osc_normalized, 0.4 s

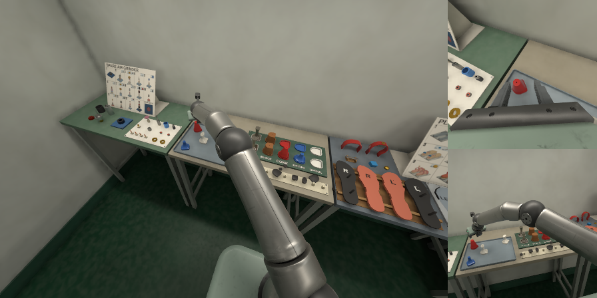R 682 566 118, 58 37 -72, 52 -85 -1, 49. Base. Camera 7 176 706, 63 22 -75, 33 -94 0

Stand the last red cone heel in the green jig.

[0.007, 0.111, -0.042, 0.007, -0.043, 0.037, 0.11, 0.000, 0.000, 0.000]
